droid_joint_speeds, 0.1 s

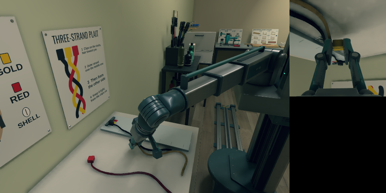R joints -59 88 160 160 -29 -89 94, 540 611 827, 41 -27 -87, 55 84 1, 21. Torso joints 567. Base. Camera 314 1060 1271, 34 -83 -43, -93 -37 -2

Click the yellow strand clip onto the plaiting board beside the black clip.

[-0.01, 0.44, -0.047, -0.047, 0.50, -0.35, 0.18, 1.00, 0.000, 0.000, 0.000, 0.00]
